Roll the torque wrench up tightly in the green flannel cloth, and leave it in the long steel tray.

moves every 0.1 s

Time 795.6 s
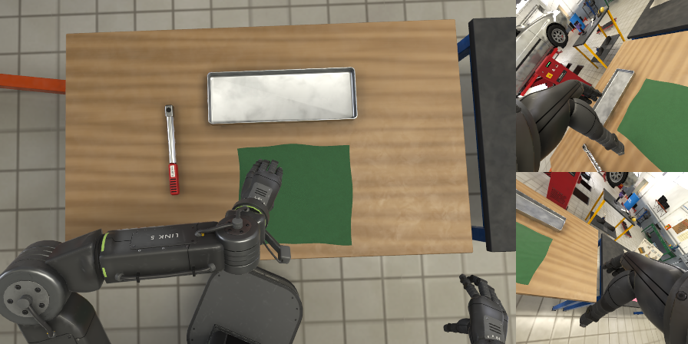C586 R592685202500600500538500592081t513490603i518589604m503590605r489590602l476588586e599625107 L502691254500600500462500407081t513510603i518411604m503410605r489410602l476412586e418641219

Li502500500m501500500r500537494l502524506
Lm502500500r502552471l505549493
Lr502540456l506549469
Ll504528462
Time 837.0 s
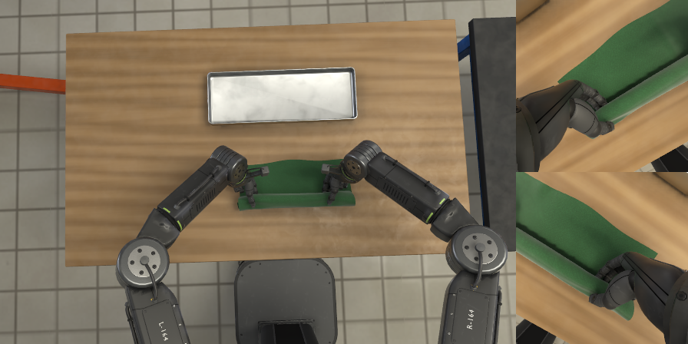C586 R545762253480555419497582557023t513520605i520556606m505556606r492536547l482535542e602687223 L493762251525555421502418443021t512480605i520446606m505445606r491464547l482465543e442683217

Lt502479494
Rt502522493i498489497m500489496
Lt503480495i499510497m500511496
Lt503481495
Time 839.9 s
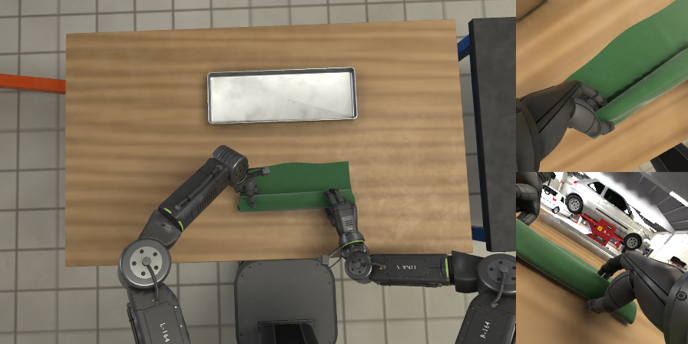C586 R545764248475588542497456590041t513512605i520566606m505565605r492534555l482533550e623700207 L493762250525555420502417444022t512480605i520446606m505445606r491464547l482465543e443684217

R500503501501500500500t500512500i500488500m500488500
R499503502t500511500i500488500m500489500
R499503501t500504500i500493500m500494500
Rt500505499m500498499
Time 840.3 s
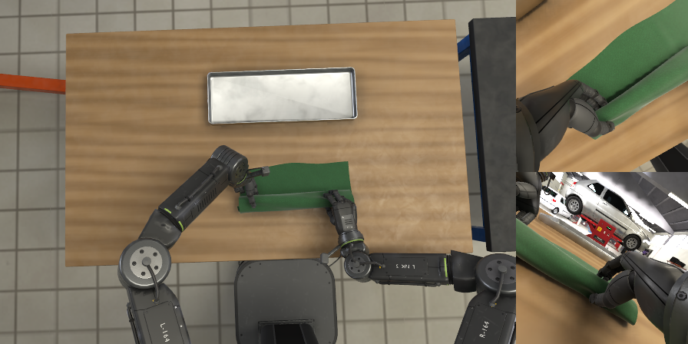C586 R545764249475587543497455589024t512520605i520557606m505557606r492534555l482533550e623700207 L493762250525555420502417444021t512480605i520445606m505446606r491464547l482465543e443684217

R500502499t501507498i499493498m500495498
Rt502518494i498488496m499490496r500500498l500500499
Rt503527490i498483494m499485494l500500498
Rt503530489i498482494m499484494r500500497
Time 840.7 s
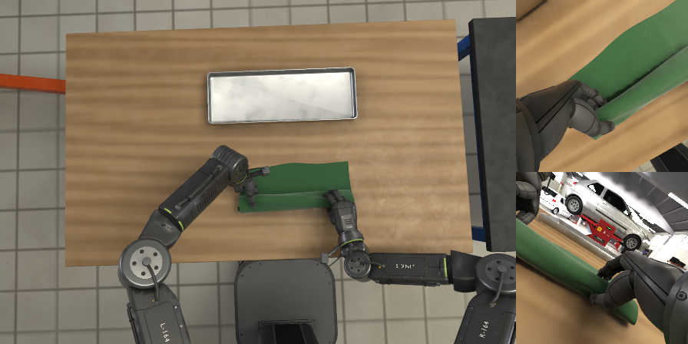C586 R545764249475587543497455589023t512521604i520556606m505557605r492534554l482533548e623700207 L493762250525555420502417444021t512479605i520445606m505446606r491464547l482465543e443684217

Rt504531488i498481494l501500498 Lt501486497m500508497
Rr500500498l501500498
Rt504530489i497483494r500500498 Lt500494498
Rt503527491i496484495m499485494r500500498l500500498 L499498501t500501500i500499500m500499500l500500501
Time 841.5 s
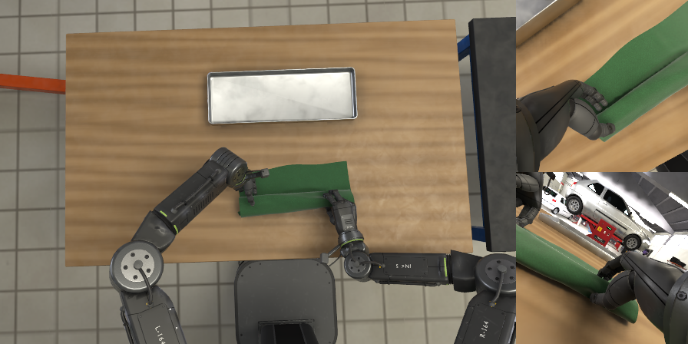C586 R545764249475587542497455589023t512521605i520556606m505557606r492534549l482534544e623700207 L492760253524566429504426433038t513486605i520435606m505435605r492467553l482467548e440680216

Rr500501499 L497487492544500502500l500500501
Rr500501499 L498488486548501501500r500500502l500500501
Rt502523493m500487495l500501500e499500501 L502493480548502500500l500500501e462496474
Rm500486495 L505496478547502499500l500500501e461531467
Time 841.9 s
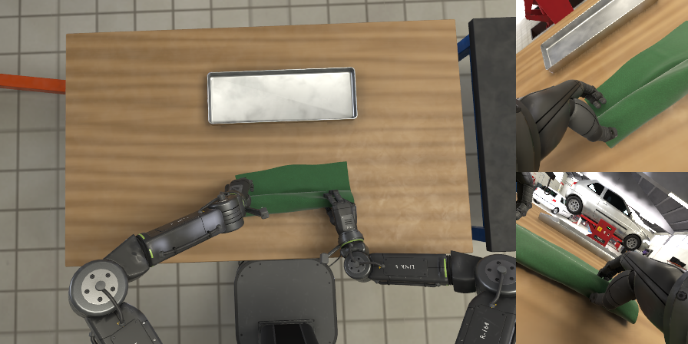C586 R545764249475587542497455589023t513521605i520556606m505557606r492535548l482535543e622700207 L491758250521594473504471404046t512490605i520432605m505431606r492467555l482467549e427670209

Rt502524492r499501499 L505499479548501499500e465557462
L503504482550500500500e475566463
L503510485550499500500l501500501e489564470
L504515490542499500500e501554480
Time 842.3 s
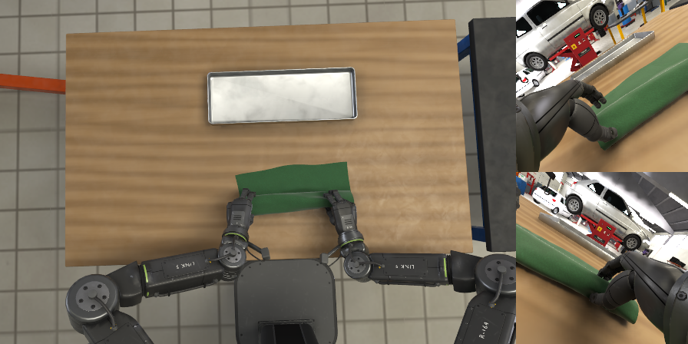C586 R545764249475587542497455589023t513521605i520557606m505557606r491536547l482535543e623700207 L492759246520596519503518402046t512490605i520432605m505431606r492467556l482467549e418688198

L505516495530500499500e507540489
L504513499517500499500
hold
Rt502523492
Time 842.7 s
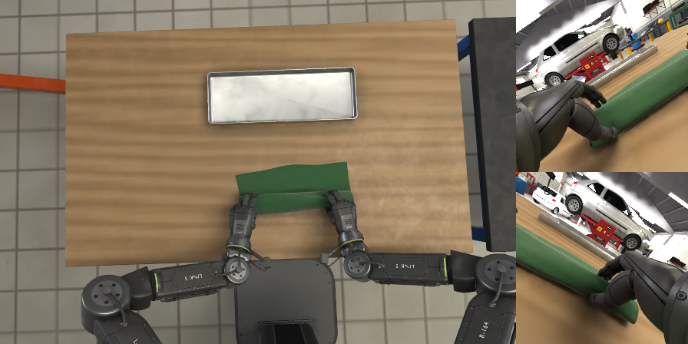C586 R545764249475587542497455589023t513521605i520557606m505557606r491536547l482535543e623700207 L493763246522588543503544410046t512490605i520432605m505431606r492467556l482467550e419699195

hold
hold
hold
L500501500t500495500i500505500m500505500
L500502501t500489500i500511500m500511500
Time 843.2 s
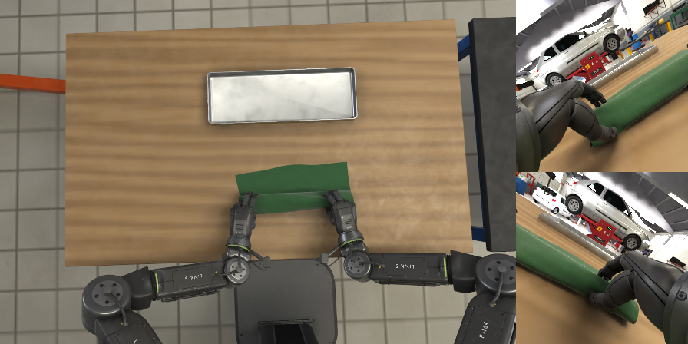C586 R545764249475587542497455589023t513521604i520557606m505557606r491536547l482535543e623700207 L493764246521587543503544410041t513488605i520434605m505434606r492467556l482467550e420699195

Rt502524492 L500503502t500488500i500512500m500513500
L500503502t500489500i500511500m500512500
Lt500496500i500506500m500507499
Lt499498499i500503499m500504498
Lt500485496i499509498m500510496r500500499l500500499
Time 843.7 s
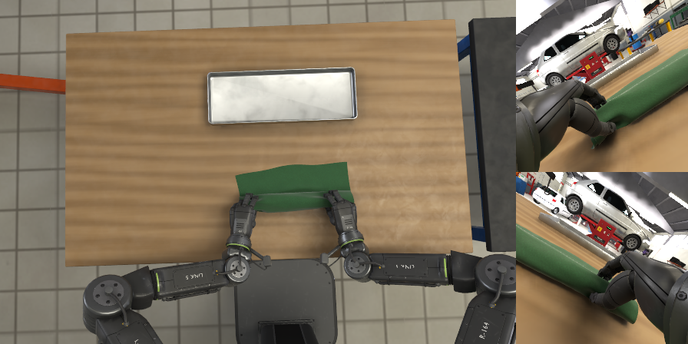C586 R545764249475587542497455589023t513521604i520557606m505557606r491536547l482535543e623700207 L493764247521587544503544410027t514482605i520442606m505442606r492467556l482467550e420699196

Rt502523493 Lt501473491i498514496m500515494r500500497l500500498
Lt502466487i497518494m499519492
Ll500500498
Lr500500498l500500498
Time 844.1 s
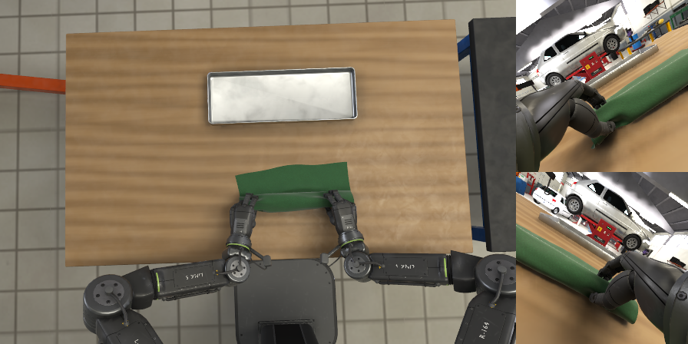C586 R545764249475587542497455589023t513521605i520557606m505557606r491536547l482535543e623700207 L494764247522587544503544410025t514480605i520443606m505443606r492467553l482467548e420699196

Lr500500498
R500501500498500499500 L499502500499500501500r500500498l501499498
R500501501488500499500 L499502502489500500500t502468487r500500498
R500501504475500499500m499487495 L498501504476499500500t502469488m500518493r500500498l500499498
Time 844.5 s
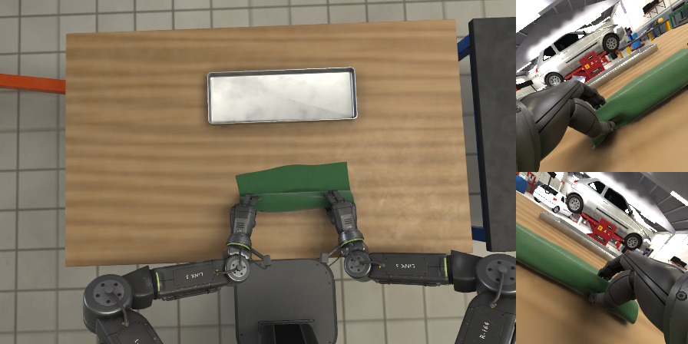C586 R545764249476589540496458591023t513521605i520557606m505557606r491536547l482535543e623699208 L494765247521589541503542409025t514480605i519442606m504443606r492467551l482466545e420699196

R501501506461500498500e499463517 L498501506461499499500m500517493r500500498e502461519
R501501507452500498500e491451524 L498501507451500499500t502470489i499518495r500499498l500500498e510450529
R500499507447500498500e482446528 L498500508447500499500t501471489
R500497509447501498500t501524492i498484495m500486495e477459525 L499498509447499498500t501472490l500499499e524456531
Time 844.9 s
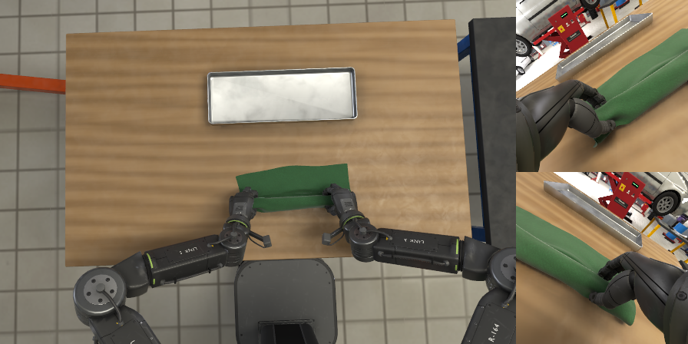C586 R545766250479598494496506600023t515521605i520557606m505557606r491536547l482535543e621686214 L493766248521598495503494400025t516480605i521442606m505442606r492466548l482466543e422685204

R500495510447502498500i498484495m500486495e472476522 L499495510447498498500t500472490i497517494r500499499e531476528
R499493510447502499500 L500494510447498498500t500472490i497515495m499515494
R498493508449501500500t500525492m499488496 L501494508449499497500t500472491
R498493506453500501500t500524492i498486496e455517517 L502493506453500496500i498513496m500514495r499499499e546518523
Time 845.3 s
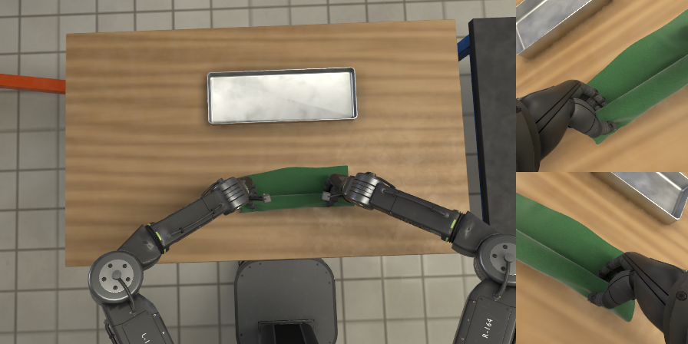C586 R546765252481582446499555583023t515520605i520555606m506556606r491536547l482535543e610681221 L492765250523582447505445417024t515481605i521445606m505445605r492465548l482464543e433680213

R498493503465499502500t500523493i498487496m499489496e461516512 L503493503464501496500t500473491e540517518
R498493500479499502500 L503494500479501497500e527511511
Rt500522494 Lt500474492m499513495r500499500e514505505
Rt501521494i499487496 L501497497498500499500t501475492
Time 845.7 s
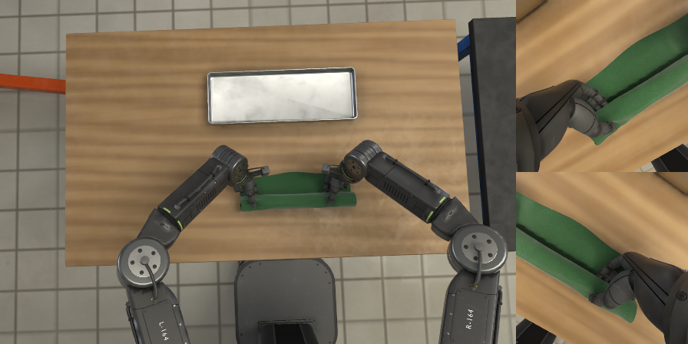C586 R545762252480555419497583556023t513520605i520556606m506556606r491536547l482535543e601685224 L493762251525555420502417444024t514481605i521444606m506445606r491464547l482464543e442684217

Rt501520494i499488496m499490496 L501498498t501476493i498513496
Li498512496m499512495
hold
Lt501477493
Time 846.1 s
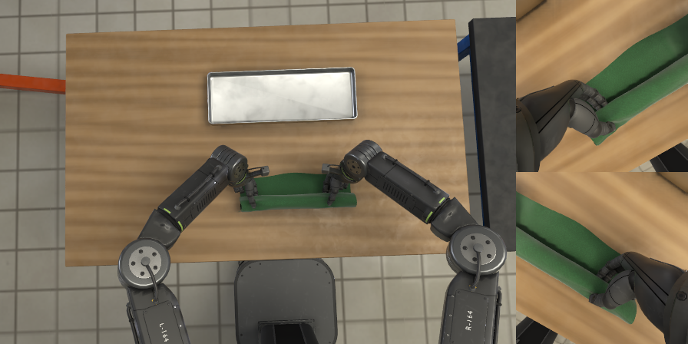C586 R545762252480555418497583556023t513520605i520555606m505556606r491536547l482535543e601685224 L493762250525555420502417444024t513481605i521444606m506445606r491464547l482464543e443684217

L500497501501500500500t501480494i498510497m499510496
Rt502521494 L498493504502500500500t500491498i499501499m499501498r500501503l501502502
Ri498487496m500490496 L497489505511500501500t500504500i500491500m500491500r500502507l501502505
Rt502522493 L496487504524500501500t500509500i500488500m500488500r500501505l501502506
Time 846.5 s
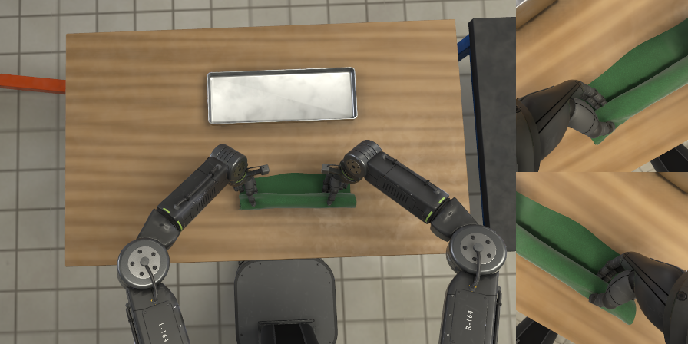C586 R545762252480555419497583556023t513520605i520555606m505556606r491536547l482535543e601685224 L493761252525556421502418443026t513481605i520442606m505443606r491465549l482466544e442683217

R500499499 L495486498537500502500t499511499i500489499m500489499l500501504
Rm499489496 L496487491545500502500t500507500i500494500r500500502l500501502
Rt501522493 L499489484549501501500i500499500m500498500l500500501
Rt501523493i498486496 L503493479549502500500l500500501
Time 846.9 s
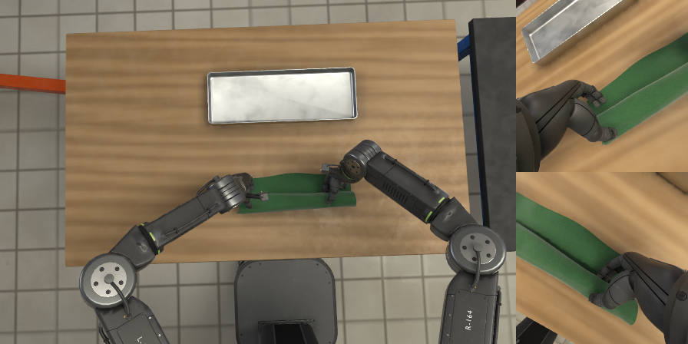C586 R545762252480555419497583556023t514520605i520556606m505556606r491536547l482535543e601685224 L491758252522587457505454411047t513490605i520431605m505430605r492466554l482467549e428673210

L505496477549502499500m500501500r500500501e465528468
Rt501522494 L505501478550501500500t500499500
Ri499487496 L504506481552500500500r500501501
Rt501521494 L505511485549500500500
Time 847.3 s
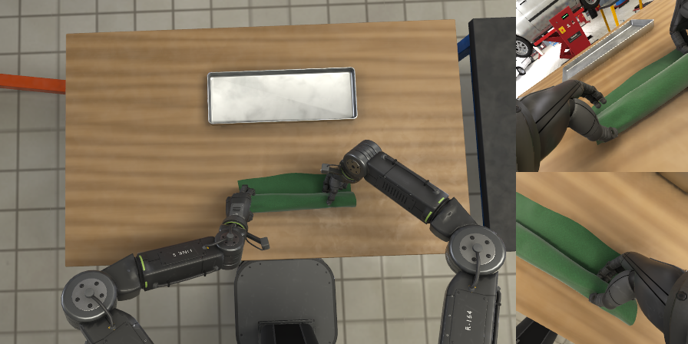C586 R545762252480555419497583556023t513520605i520555606m505556606r491536547l482535543e601685224 L491759247520598509503509400046t513490605i520432606m505431605r492466555l482467550e418684200

Ri499488496m500490496 L506515491538500499500
Rt501520494 L505516496526500499500e509536493
Rt501519495i498489497 L503512499e508519499
Le506509501
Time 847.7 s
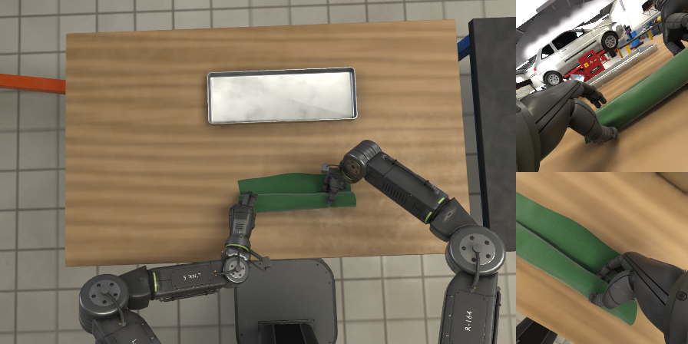C586 R545762252480555419497583556023t514520605i520555606m506556606r491536547l482535543e601685224 L493763246521588542503542409046t513490605i520432606m505431605r492467556l482467550e419697196

hold
hold
Rm499491497
Rt500518495 Lt500499500i500502500m500502500
L500500500t500493500i500507500m500507500
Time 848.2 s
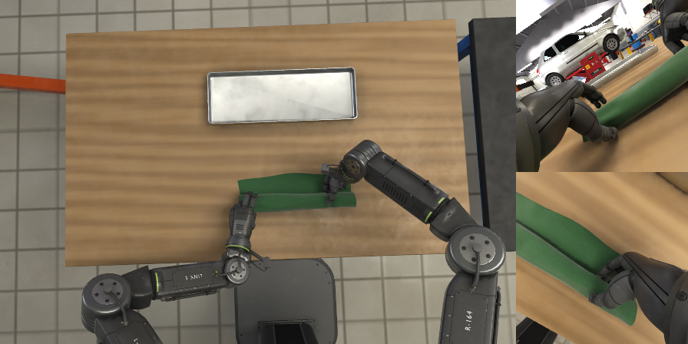C586 R545762252480555419497583556023t513520605i520555606m506556606r491536547l482535543e601685224 L493764246521588543503544410045t513490605i520432606m505432605r492467556l482467550e420698196

L500502501t500488500i500512500m500512500
L501503502t500488500i500513500m500512500
L501503502t500490500i500506500
Lt500495500i500505500m500505500
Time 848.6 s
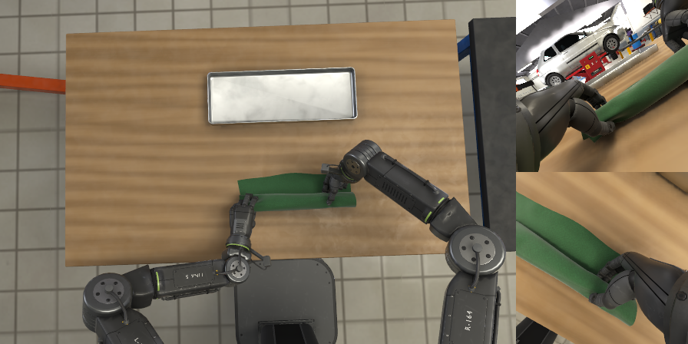C586 R545762252480555419497583556023t513520605i520555606m505556606r491536547l482535543e601685224 L493764247521588543503544410024t513480605i520443606m505443606r492467556l482467550e420699196

Ri499489497 Lt500496499m500502499
Lt501483495i499511497m500509497r500500498l500500499
Lt502473490i498516495m499514495l501500498
Lt502472490r500500497
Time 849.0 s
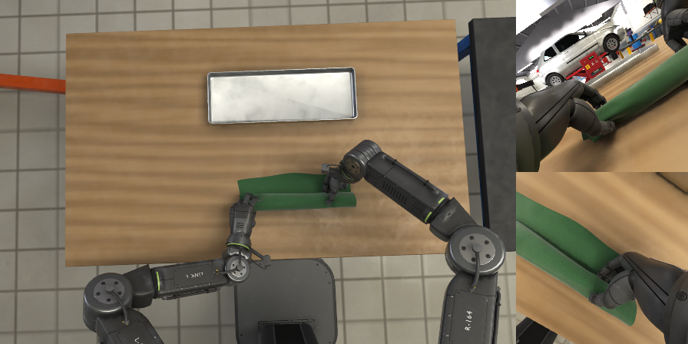C586 R545762252480555418497583556023t513520605i520555606m505556606r491536547l482535543e601685224 L493765247521588544503544410022t513479605i521445606m505445605r492467554l482467549e420699196

Lt502474491l501500498
Lt502475491i497514495m500512495r500500498l501500498
Lt501477493i497514496m500511496r500500498l500500498
L500501499t501479493i498513496r500500498l500500498
R501496502502500500500t500514496i499492497m500494497r500500501 Lm499510496r500500498l500500498
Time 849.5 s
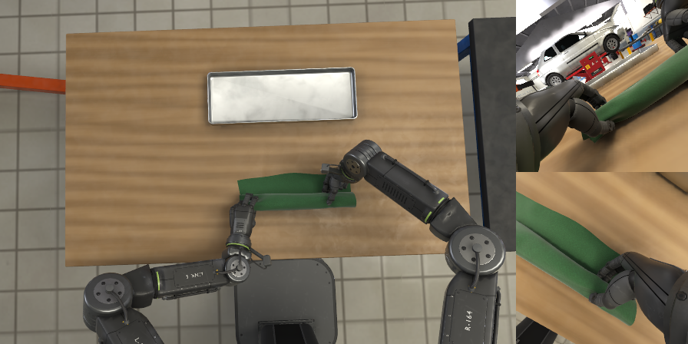C586 R545762252480555418497583556023t513520605i520555606m505556606r491536547l482535543e601685224 L493765247521587544503544410022t513479605i520445606m505445606r492467551l482467546e420699196

R502493506503500500500t500503499i500502499m500502499r501498503l500500501 Lt501480494i498512496r500500498
R504489507514500500500t499492500i500511499m500510499r500499505l501497504 Lr500499498l500499498
R504486504527500500500t499489500i500511499m500511499r500499504l501498504 Lt501479494i498513496
R504486496540500501500t499489500i500510499m500510499l500499503 Lt501478493m500511496r500499499
